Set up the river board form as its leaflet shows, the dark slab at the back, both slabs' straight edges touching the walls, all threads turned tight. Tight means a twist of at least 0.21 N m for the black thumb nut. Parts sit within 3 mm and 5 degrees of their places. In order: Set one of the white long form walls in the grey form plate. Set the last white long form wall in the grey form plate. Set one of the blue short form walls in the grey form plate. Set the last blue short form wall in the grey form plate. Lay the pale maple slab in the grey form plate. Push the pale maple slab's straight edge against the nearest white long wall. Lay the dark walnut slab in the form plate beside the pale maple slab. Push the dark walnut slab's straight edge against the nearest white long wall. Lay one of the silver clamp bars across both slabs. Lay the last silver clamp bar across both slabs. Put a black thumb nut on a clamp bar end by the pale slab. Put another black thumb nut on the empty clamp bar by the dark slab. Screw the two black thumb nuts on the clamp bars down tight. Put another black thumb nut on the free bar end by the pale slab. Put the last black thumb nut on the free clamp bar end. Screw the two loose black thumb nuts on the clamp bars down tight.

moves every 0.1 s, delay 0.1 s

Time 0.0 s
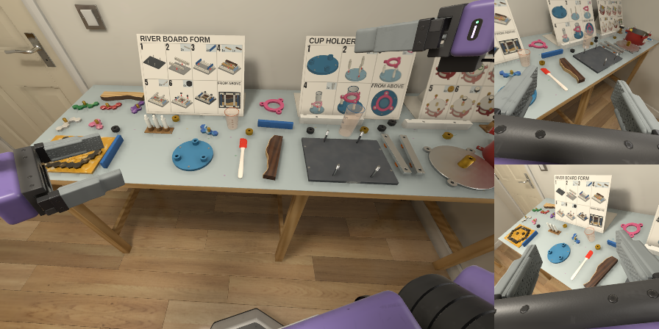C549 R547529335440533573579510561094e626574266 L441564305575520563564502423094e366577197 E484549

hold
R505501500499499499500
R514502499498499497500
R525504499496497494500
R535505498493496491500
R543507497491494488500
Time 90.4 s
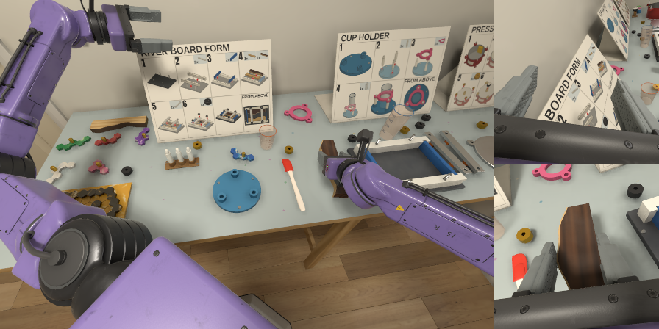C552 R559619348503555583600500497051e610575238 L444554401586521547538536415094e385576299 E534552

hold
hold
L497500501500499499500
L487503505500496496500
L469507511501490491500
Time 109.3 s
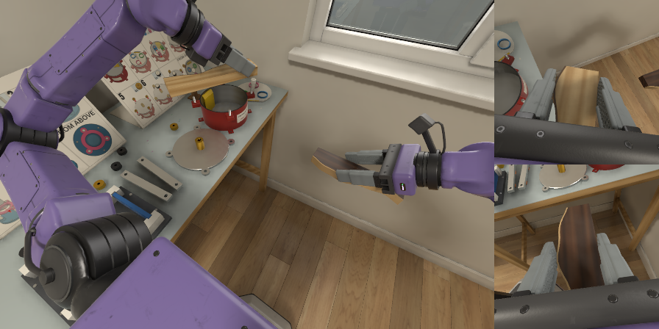C552 R551594319431555547557500582051e621570215 L496559364568565535545500411051e395567313 E534552

B542500500
B533500499
B524500501
B515500500
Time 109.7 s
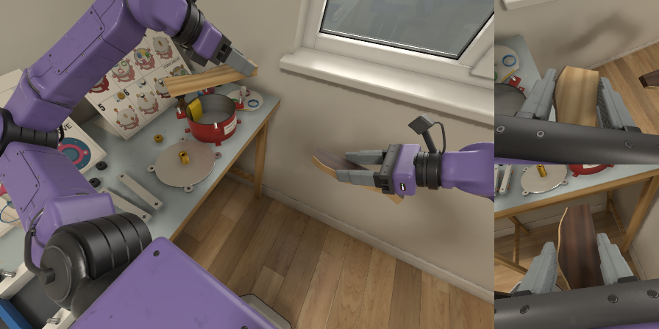C552 R551594319431555547557500582051e621570215 L496559364568565535545500411051e395567312 E534552

hold
B500500503
B499500509
B499500517
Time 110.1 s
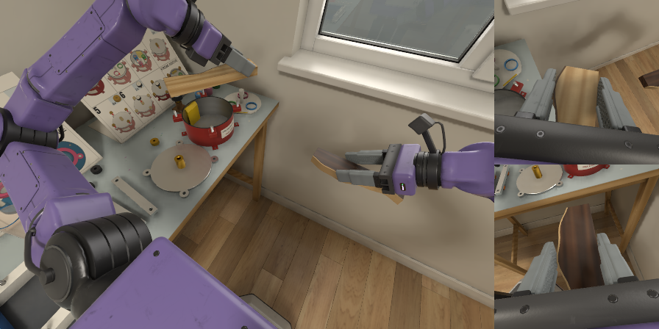C552 R551594319431555547557500582051e621570215 L496559364568565535545500411051e395567313 E534552

B499500524
L499501502 B498500531
R499499500 B499500538
R498499500 L498499499 B499500545
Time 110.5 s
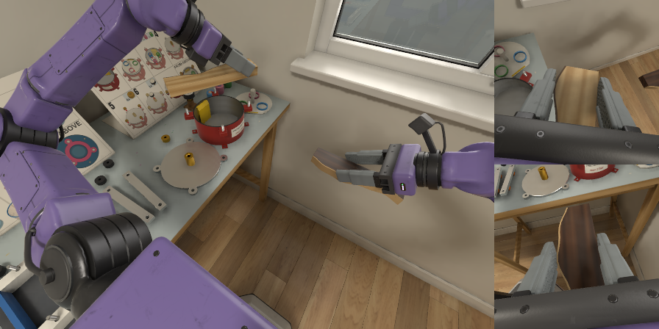C552 R551594319431555547557500582051e621570215 L496559364568565535545500411051e395567313 E534552

B498500551
L499500500 B498500556
B498500562
B498500567
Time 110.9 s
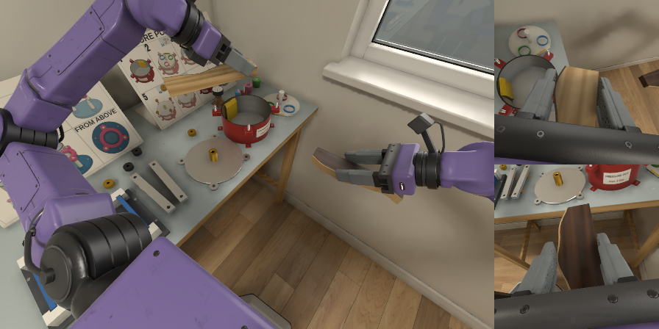C552 R551594319431555547557500582051e621570215 L496559364568565535545500411051e395567313 E534552

B497500572
L499499499 B497500576
L499499499 B497500580
L499499499500499500500 B497500583
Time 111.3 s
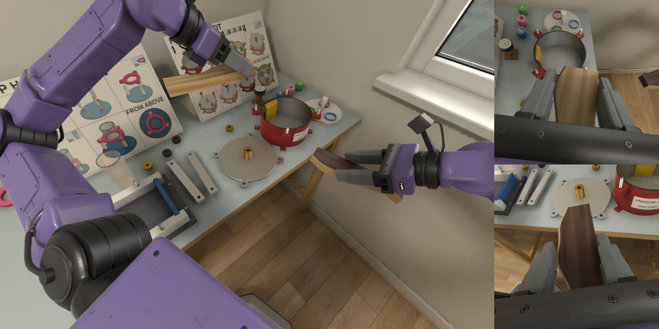C552 R551594319431555547557500582051e621570219 L496559364568565535545500411051e392567310 E534552

B497500586
B497500588
R499499499 B497500590
B497500591
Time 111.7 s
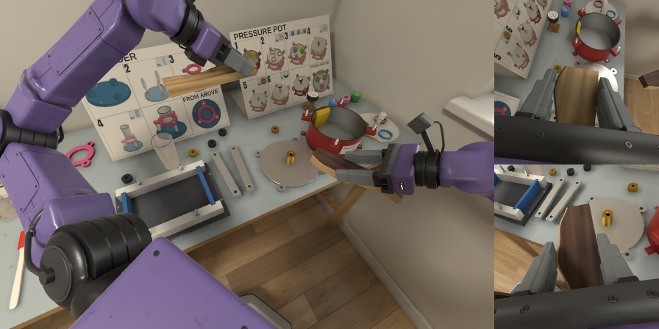C552 R551594319431555547557500582051e621570215 L496559364568565535546500411051e395567313 E534552

B497500593
B497500593
B497500593
B497500591
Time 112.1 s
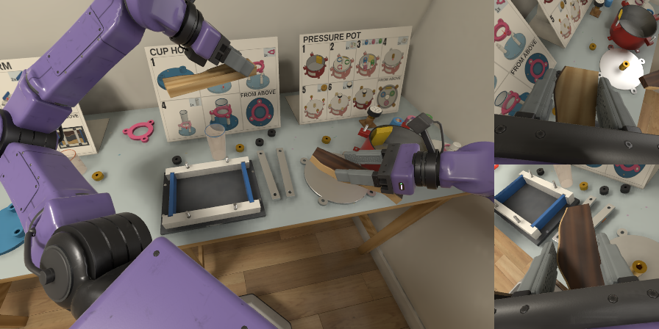C552 R551594319431555547557500582051e621570215 L496559364568565535546500411051e395567313 E534552

B497500590
B496500588
B497500586
B497500583
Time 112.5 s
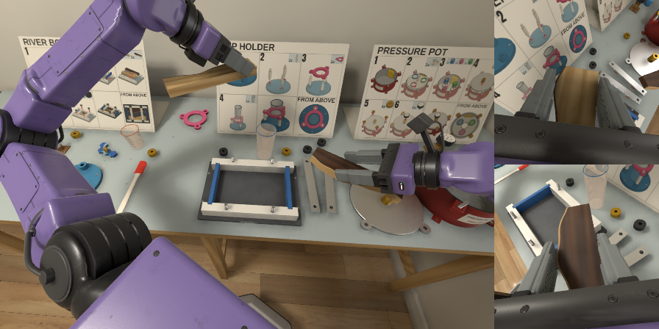C552 R551594319431555547557500582051e621570215 L496559364568565535546500411051e395567313 E534552

B497500579
R501500500 L500500500 B497500575
B498500570
B498500566
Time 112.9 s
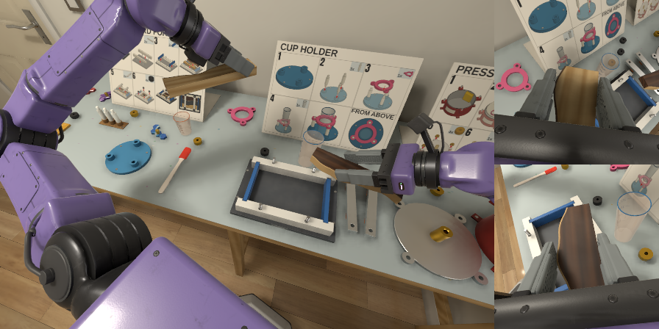C552 R551594319431555547557500582051e621570215 L496559364568565535546500411051e395567313 E534552

B497500560
B498500555
L501499499 B498500548
B499500542
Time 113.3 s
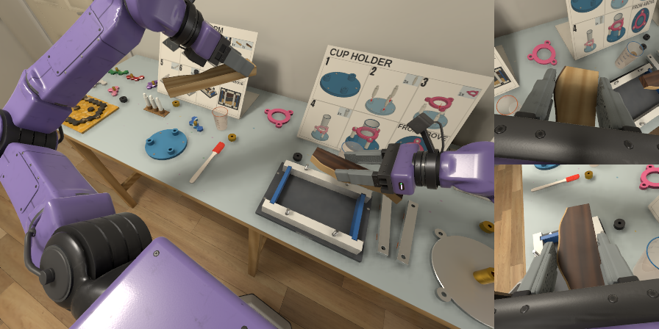C552 R551594319431555547557500582051e621570216 L496559364568565535546500411051e395567313 E534552

R501500499 B498500536
B499500530
B499500523
R501499499 L501499499500501500500 B500500515
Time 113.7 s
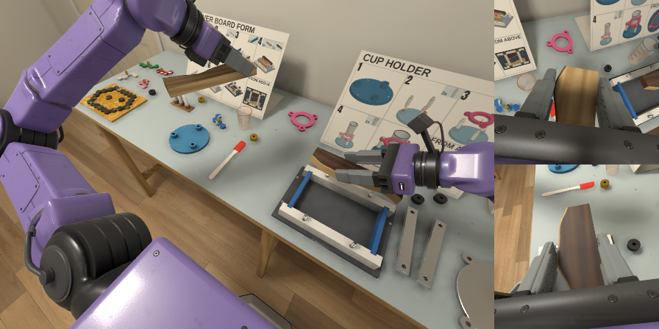C552 R551594319431555547557500582051e621570215 L496559364568565535546500411051e395567313 E534552

B500500508
hold
hold
R501500499
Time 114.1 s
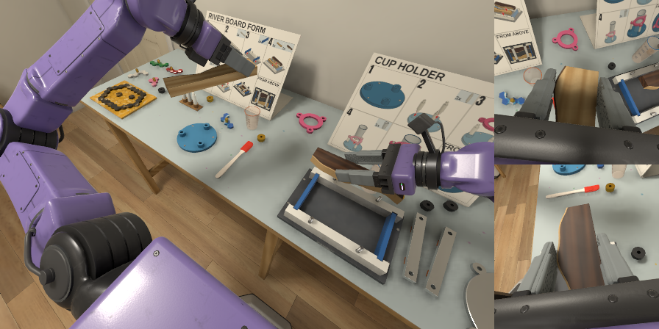C552 R551594319431555547557500582051e621570215 L496559364568565535545500411051e395567313 E534552

hold
hold
hold
R507496496500502500500 L511507490500503500500
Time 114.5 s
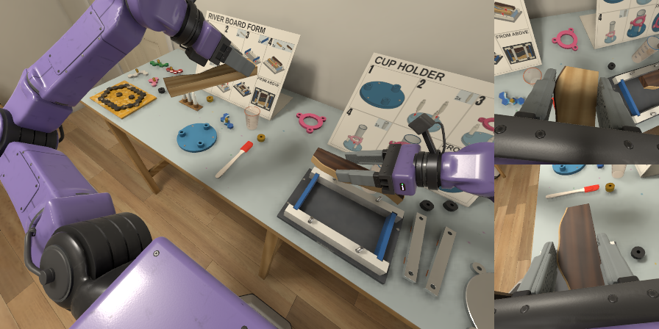C552 R551594319431555547557500582051e621570215 L496559364568565535545500411051e395567313 E534552

R515492491500504500500 L522515480500505500500
R526486485500507500500 L535524468500509500500
R535481480500510500500 L544530460500513500500
R545477476500515500500 L549533455500516500500
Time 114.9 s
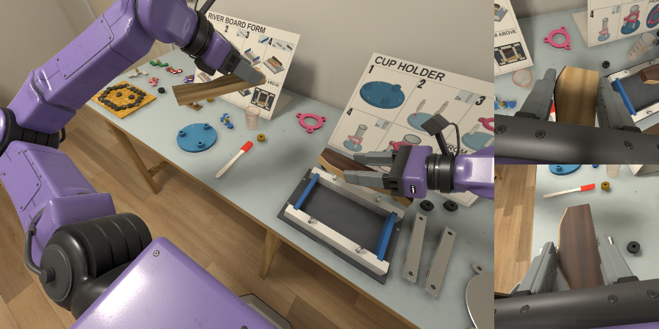C552 R556592316433555550560500580051e622570212 L503563359570564531541500409051e395567313 E534552

R552474472500520500500 L551535453500518500500
R556472471500523500500 L550535452499520500500
R557472471500525500500 L550536451499522500500
R555473471500526500500 L550536451500523500500
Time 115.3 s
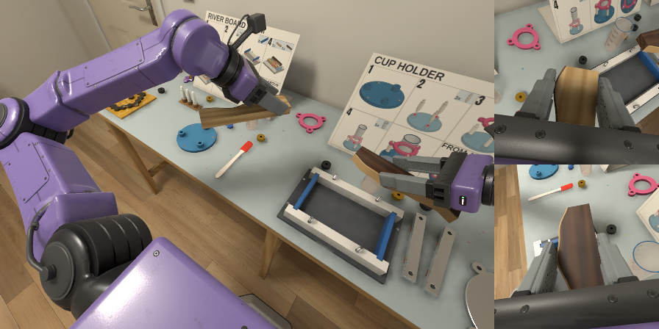C552 R571584309444555563575500566051e624567196 L517573345574565518524500403051e399565317 E534552

R554474472500526500500 L550536451500524500500
R553474473500526500500 L550536451500524500500
R553474473500526500500 L550536451499525500500
R554474472500526500500 L550536451499525499500
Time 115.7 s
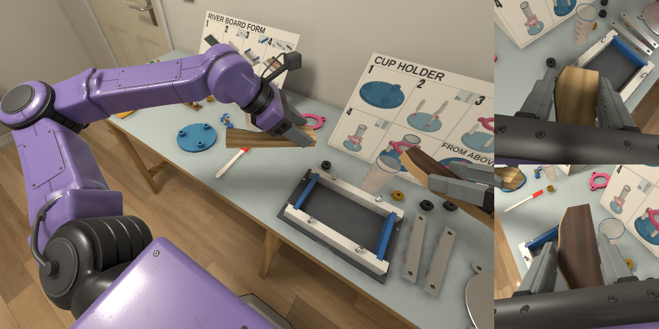C552 R587577300463555575590500544051e622566180 L532584331576565500500501400051e406561323 E534552

R555474471500526500500 L550536452500525499500
R557473470500527500500 L549535452500525499500e555502526
R558473469500526500500 L549535452500524500500e560503524
R559472468500525500500 L548535452500523500500e564507521
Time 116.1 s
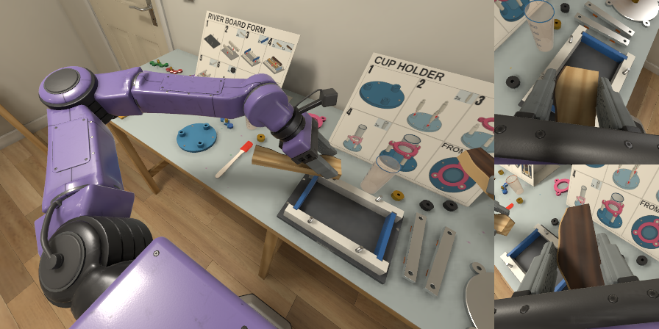C551 R603569292484555582598500519051e618567169 L547595317574565481475500403051e420558330 E534552

R559472467500523500500 L548536452500522500500
R554473469500519500500 L548535453500520499500
R546477473500515500500 L546535455500518499500
R531484482 L541533460500515499500
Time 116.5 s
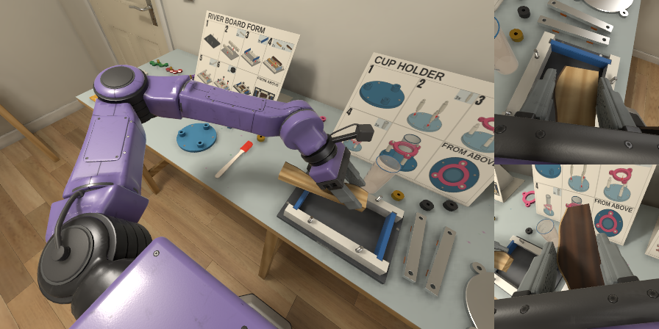C551 R618562283501554584600500498051e615569162 L559604305568565466456500410051e439560336 E534552

R518491490 L535531466500512500500
L527528474500508500500
L519525482500506500500
L512523489
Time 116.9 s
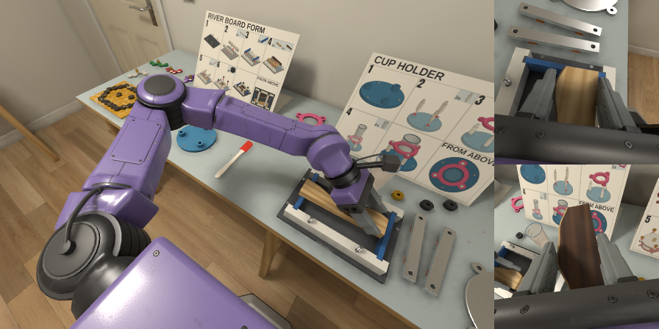C551 R626558279508554584600500490051e614569160 L571613294563565457444500417051e455565337 E534552

L506519494
R499499500 L502514497
hold
hold
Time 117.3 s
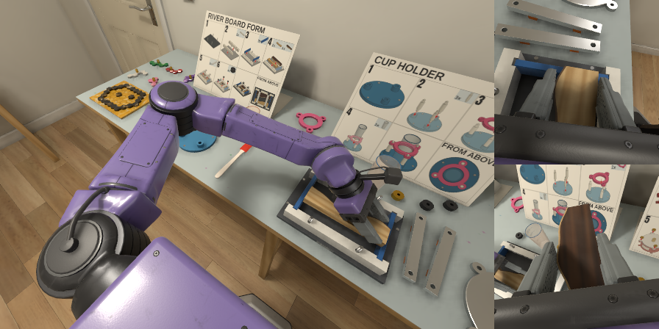C552 R626558279508554584600500490051e614569160 L574620291562564455441500419051e460568337 E534552

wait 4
R499499500
R498499501 L499500501
hold
hold
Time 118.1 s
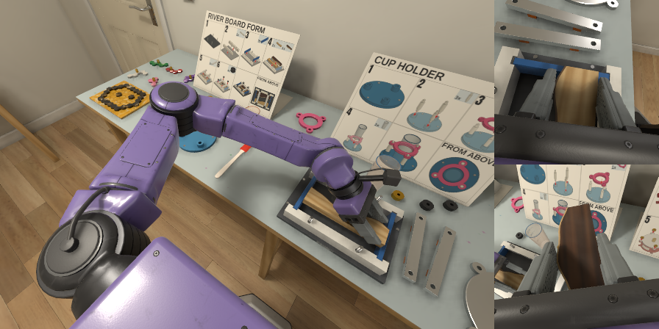C551 R626558279508554584600500490051e614569160 L574620291562565455441500419051e460569337 E534552

hold
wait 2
L500501500
L499503499
L499505499
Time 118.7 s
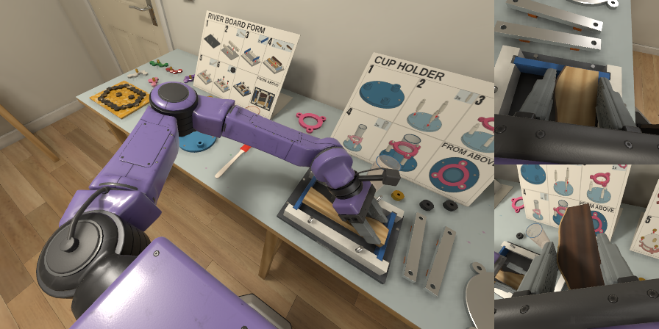C551 R626558279508554584600500490051e614569161 L574621291562565455441500419051e460569337 E534552

L499506499
L500506500
L500506500
L500505500
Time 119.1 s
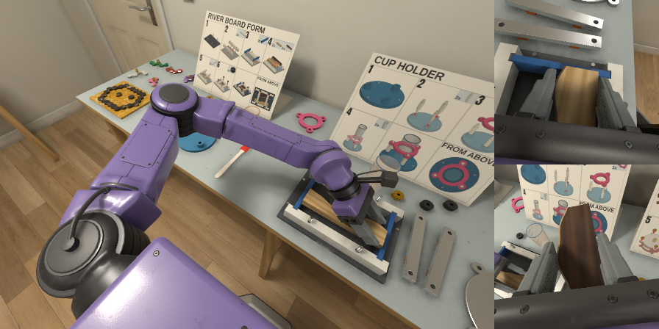C551 R626558279508554584600500490051e614569161 L574622291562565455441500419051e460570337 E534552

hold
hold
hold
hold
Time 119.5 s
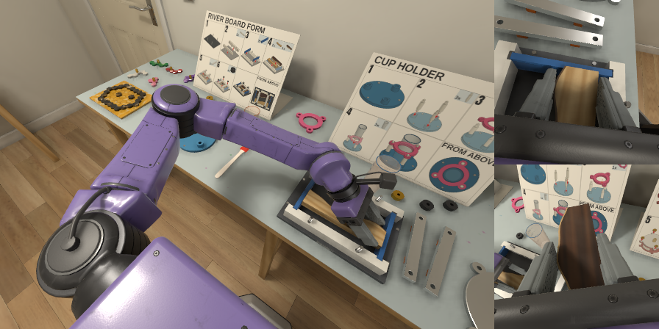C551 R626558279508554584600500490051e614569161 L574624291562565455441500419051e460570337 E534552

L500505500
L499510500
L499514500
L499514500
L500512500
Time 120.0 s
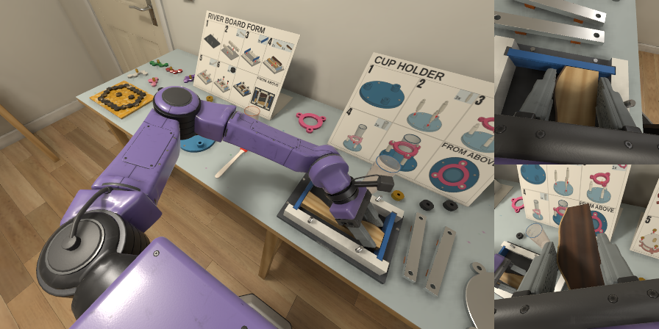C551 R626558279508554584600500490051e614569161 L574626291562565455441500419051e461572337 E534552

L500510500
L500507500
hold
hold
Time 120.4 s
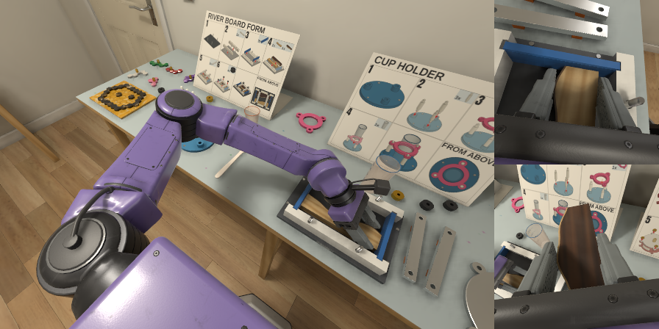C551 R626558279508554584600500490051e614569161 L574629291562565455441500419051e461573337 E534552

hold
L499501500500500500510
R500500500 L499501500500500500505
hold
hold
